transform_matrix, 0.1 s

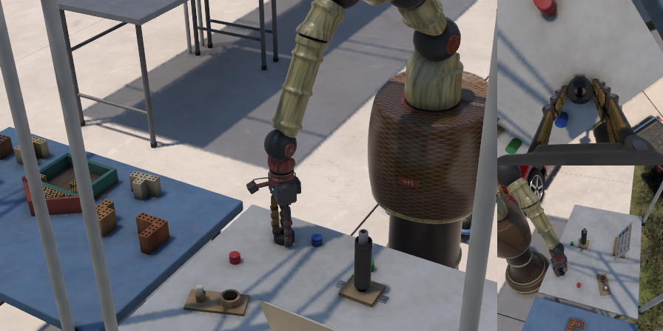R 540 -226 822, 0 0 -100, -70 -72 0, 54. Camera 2031 597 2070, -73 -45 -52, -50 86 -5
matrix: 0.718 -0.696 -0.004 0.540 -0.696 -0.718 0.004 -0.226 -0.006 0.000 -1.000 0.822; gripper: 0.054

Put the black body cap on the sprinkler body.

matrix: 0.718 -0.696 -0.004 0.540 -0.696 -0.718 0.004 -0.226 -0.006 0.000 -1.000 0.833; gripper: 0.045
